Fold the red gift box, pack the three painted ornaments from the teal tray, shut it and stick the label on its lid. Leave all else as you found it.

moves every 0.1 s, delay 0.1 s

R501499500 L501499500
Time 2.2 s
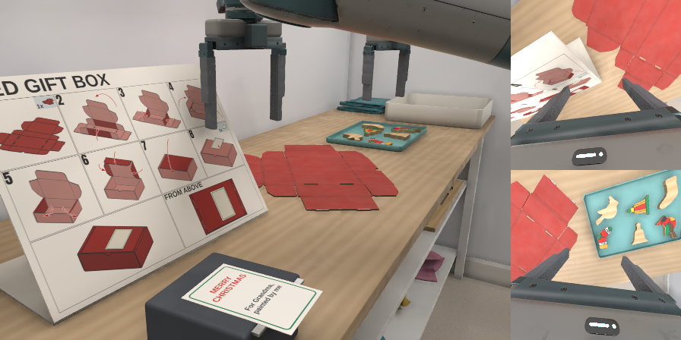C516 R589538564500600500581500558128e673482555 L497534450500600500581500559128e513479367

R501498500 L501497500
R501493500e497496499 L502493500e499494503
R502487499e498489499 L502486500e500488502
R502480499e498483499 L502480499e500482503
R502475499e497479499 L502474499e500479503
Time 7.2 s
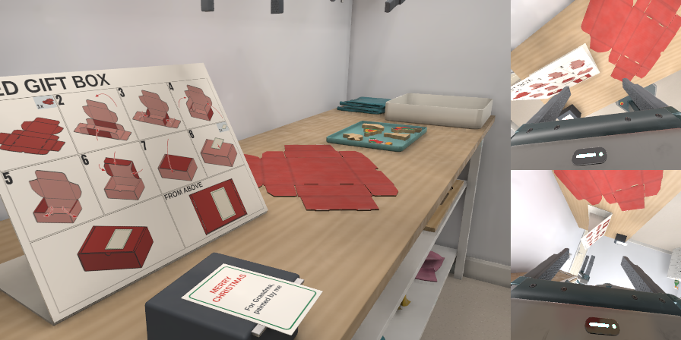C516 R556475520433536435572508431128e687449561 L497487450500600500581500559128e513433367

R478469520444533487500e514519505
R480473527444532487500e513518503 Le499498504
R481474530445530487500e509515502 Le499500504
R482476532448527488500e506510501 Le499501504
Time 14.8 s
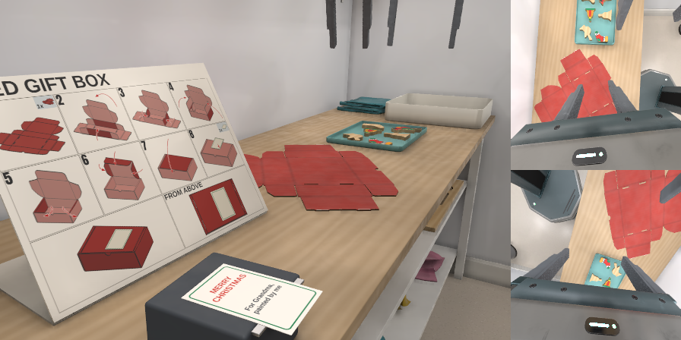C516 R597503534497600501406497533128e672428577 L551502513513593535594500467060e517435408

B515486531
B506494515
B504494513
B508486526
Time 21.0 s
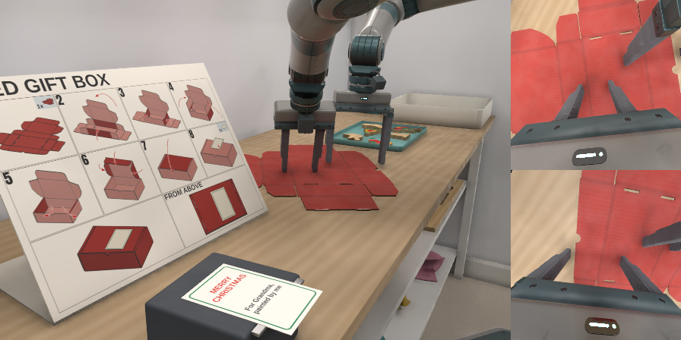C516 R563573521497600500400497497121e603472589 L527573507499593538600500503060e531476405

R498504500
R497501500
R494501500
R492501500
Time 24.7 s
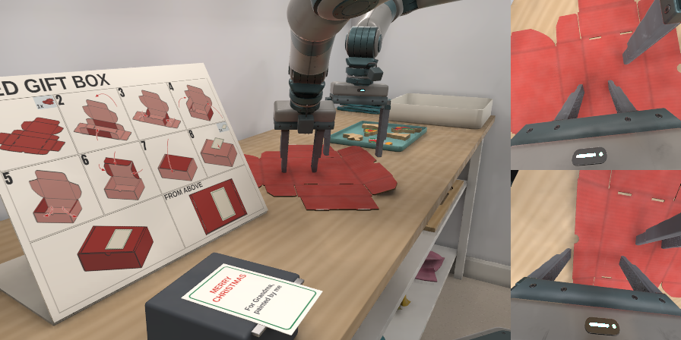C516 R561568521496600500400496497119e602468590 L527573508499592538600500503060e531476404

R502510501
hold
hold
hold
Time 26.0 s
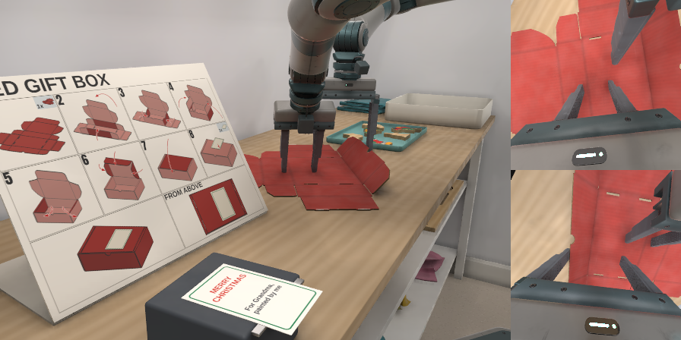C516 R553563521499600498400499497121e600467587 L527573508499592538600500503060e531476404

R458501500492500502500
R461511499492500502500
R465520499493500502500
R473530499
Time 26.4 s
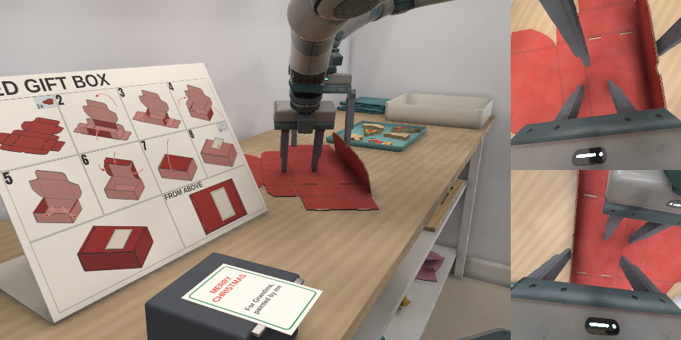C516 R538563521499599487400499497120e598471583 L527573508499592538600500503060e531476404

R481534500
R488530500
hold
hold
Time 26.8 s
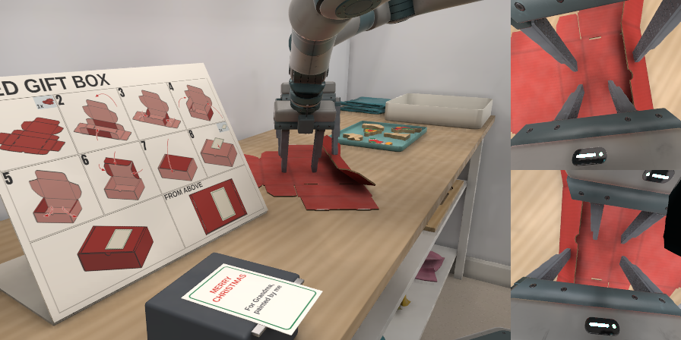C516 R533568520504599485400504497122e595475577 L527573508498592538600500503060e531476405

hold
R494520501499500509500
L503512500
hold
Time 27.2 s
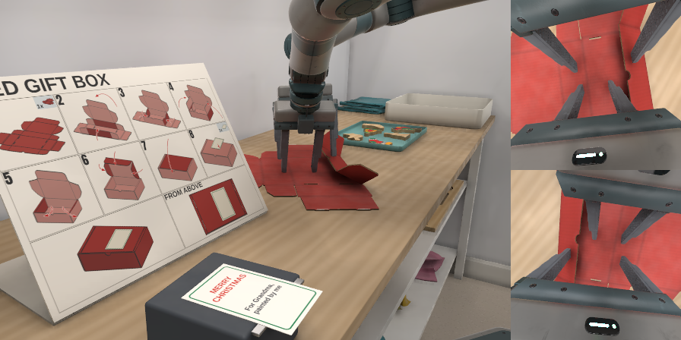C516 R533569520505599485400505496121e595476577 L527573508499592538600500503060e531476405

hold
hold
hold
R502500501e507495513
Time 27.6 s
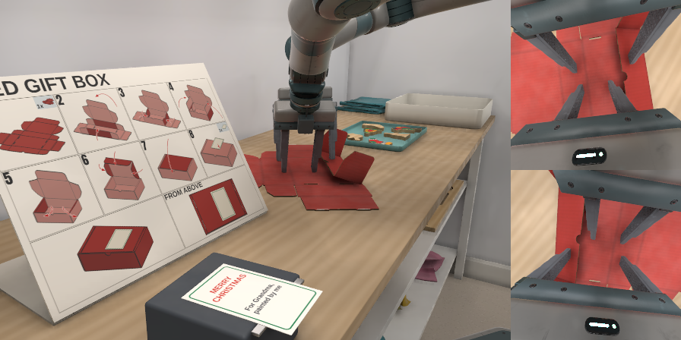C516 R532570520503599485400503496120e595476577 L527573508499592538600500503060e531476405

R507487501
R514474501501500506500
R520465502503500505495
R524461504505500503500
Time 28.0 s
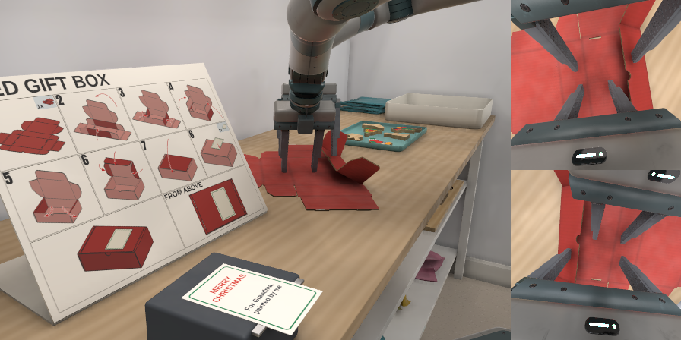C516 R534566521500599485400499497120e597472581 L527573508499592538600500503060e531476404

R527463508506500502475
R536475518506500502500e517474525
R546488527505500502476e526481533
R552496534505500502500e532488536
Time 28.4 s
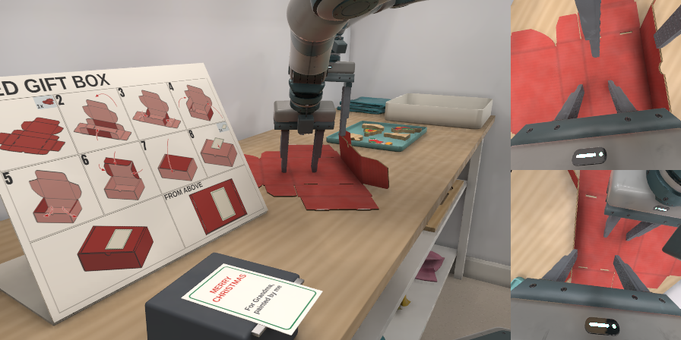C516 R545553525496600493400496497075e603460592 L527573508499592538600500503060e531476404

R553499535504500501469e534492535
R550501534504500501500e535495533
R546504533503501501465e534498529
R538503529502501500500
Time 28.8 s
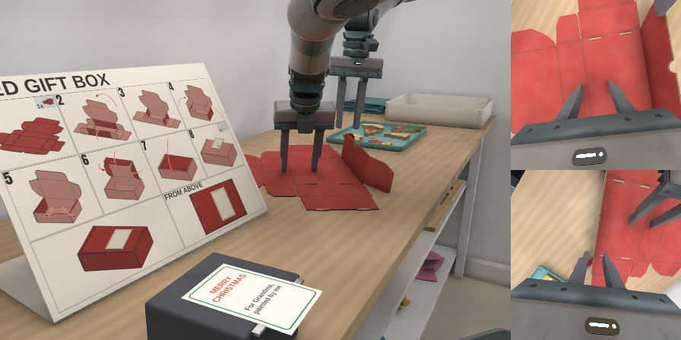C516 R561553535493600498400493496033e613458602 L527573508499592538600500503060e531476404

R531504525
R519503516
hold
hold
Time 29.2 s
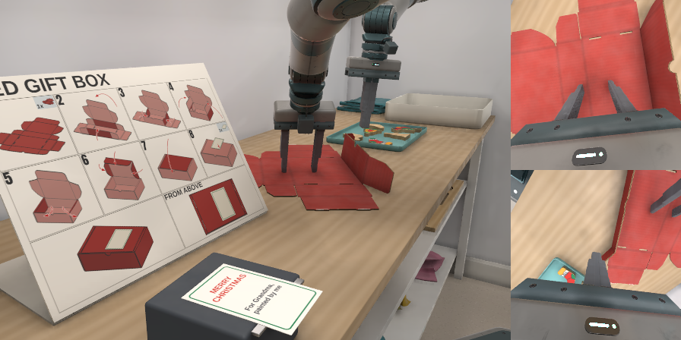C516 R573554544493600499400493497000e623458610 L527573508499593538600500503060e531476404

hold
hold
hold
R500501500
hold
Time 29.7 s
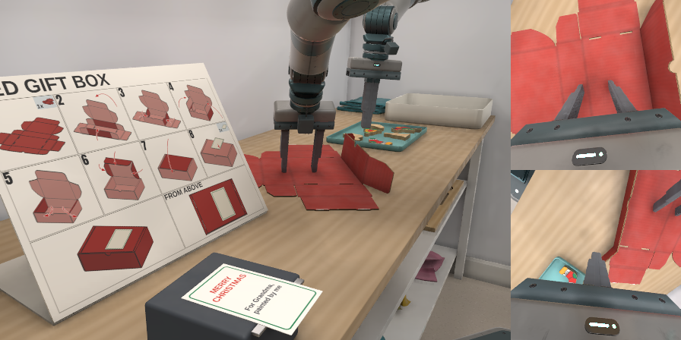C516 R573554545493600500400493497000e624458610 L527573508499592538600500503060e531476404

hold
hold
R499517501500500501500
R497534503
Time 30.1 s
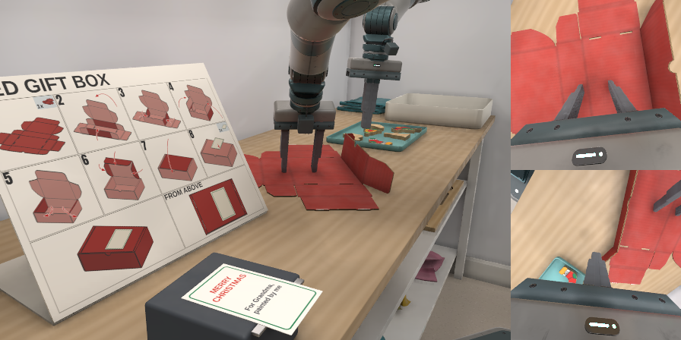C516 R573556545493600500400493497000e624459610 L527573508499592538600500503060e531476404

R495542506500500501500
R491537511
R483523516
R476510520e496501497
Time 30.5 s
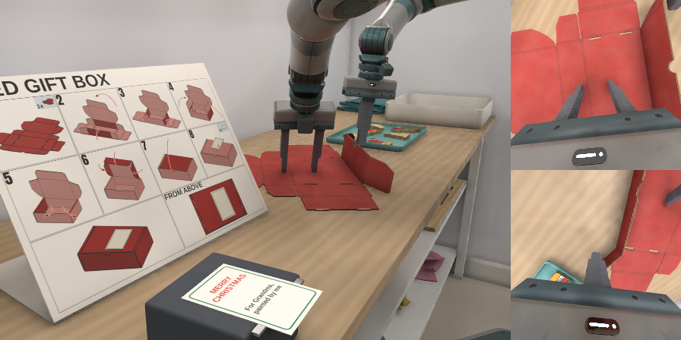C516 R571568547493600500400493497000e623466609 L527573508499593538600500503060e531476404

R469500518
R468497511500500501520
R472497499
R478498487500500500540
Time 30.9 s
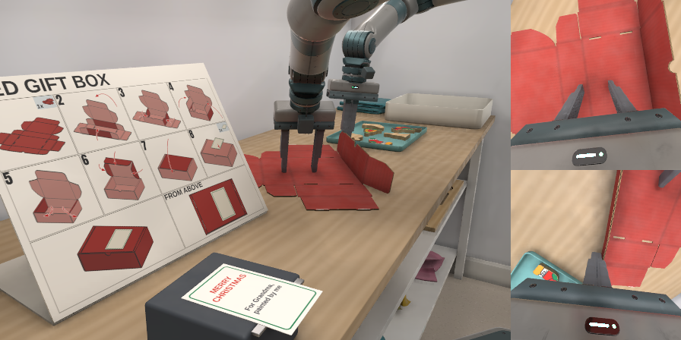C516 R560569552492600499400492497020e620466607 L527573508499593538600500503060e531476404

R485499476501499500533
R489499470501500500527
R494499466
R496499465500500501496
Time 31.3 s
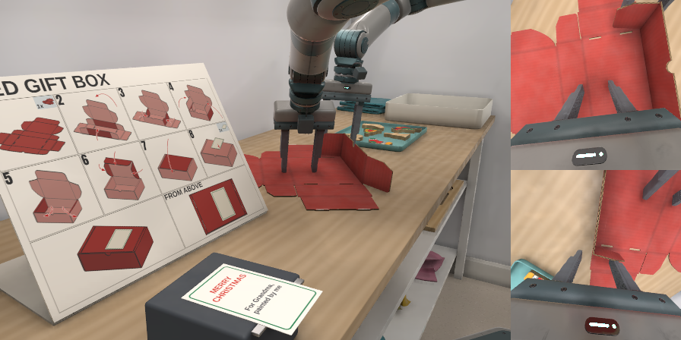C516 R555568543493600500400493497067e613467600 L527573508499592538600500503060e531476404

R499499465e481503481
R503500467499500500475e483501483
R508500478e491500491
R512501489500500500472e499501499
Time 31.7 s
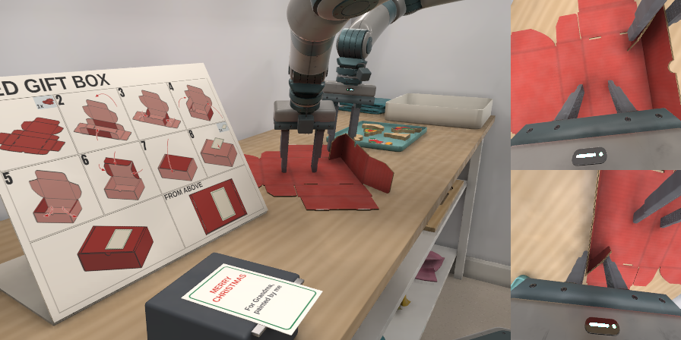C516 R556568531492600500400492497038e607468595 L527573508499592538600500503060e531476404

R510501498
hold
hold
hold
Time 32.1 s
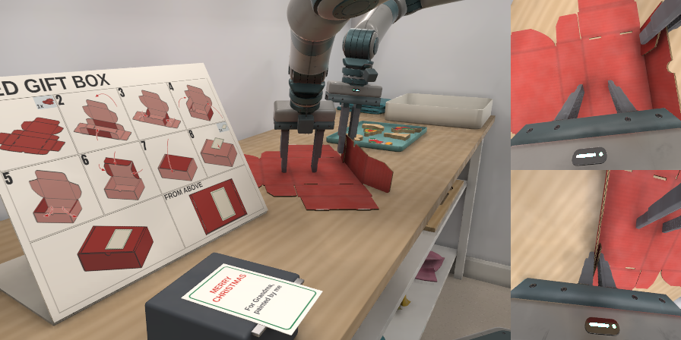C516 R558568531491600500400491497010e607468595 L527573508499592538600500503060e531476404

hold
R501501500
R496501499
R491500502500500499526
R490500515
R493500531500500500540 L503509500
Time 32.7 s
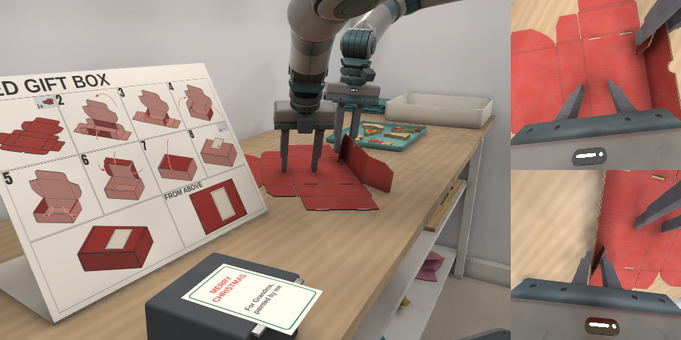C516 R556568532492600500400492497036e607468595 L527573508499592538600500503060e531476404

R499500544499500500532 L502494499
R504497547499500500491 L502478497498498500507
R507477537 L504464486496489498500e497477489
R507457522500504500508 L507459472494478496515e497472484
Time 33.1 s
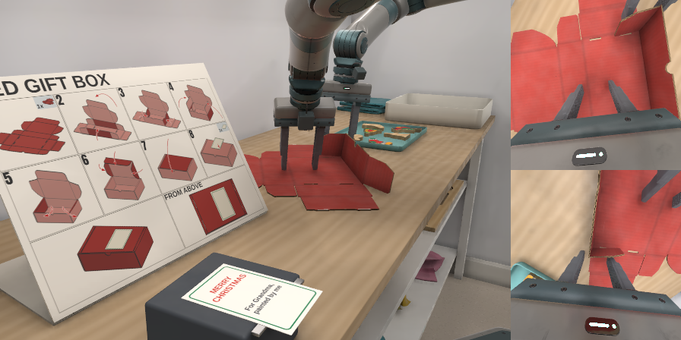C516 R556567547493600499400493497055e616465603 L527567507498593536600499507067e530472403

R499454513500518499500e507473508 L511470457491467493500e499479481
R488467512499535498517e498484501 L513483450489461492510e501487482
R479483512498548497500e490495492 L513490447487458491500e501490484
R475495513497553496513e489503491 L514493447487457491510e502493484
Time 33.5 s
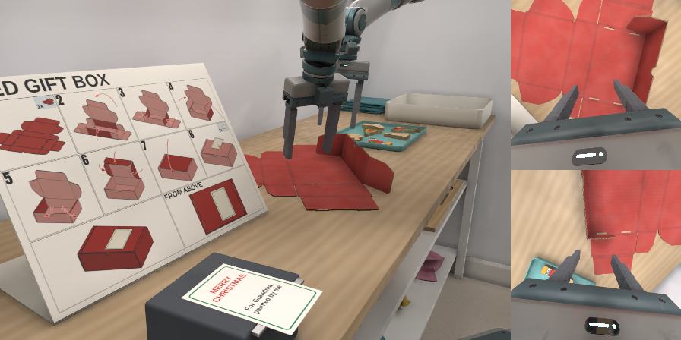C516 R554554552493600500403494523076e618458606 L530559493493597525590495544086e530466397

R474499511497555497500e485507487 L515493447487457490500e502492484
R475501512497555497513e485508487 L516495447488457491514
R475501510497555497500e486508487 L516502451490456491500
R476503511497554497515 L515512457493455493518
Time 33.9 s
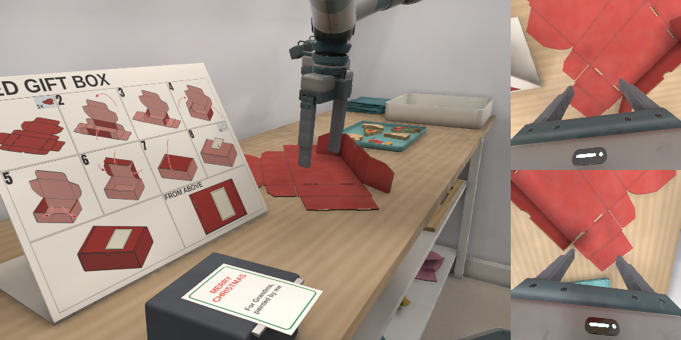C516 R545554556498600499439500579102e614459602 L535557474496600507555496584110e531463390

R478511511498548497500 L513525465497455494500
R482522511498540498511 L510532472500458497500
R488533510499525499500 L506525483502470498500
R495537508500512500500 L504513492501485500500
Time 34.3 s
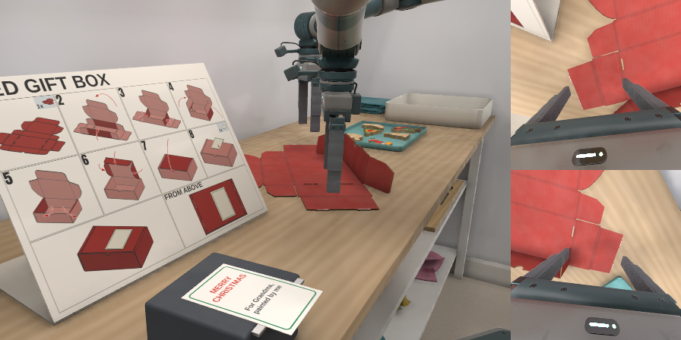C516 R536561560501600496494504600128e609466597 L539567461500600503501497600128e535471379

R500528505e496516493
R501514503
R501503501
hold
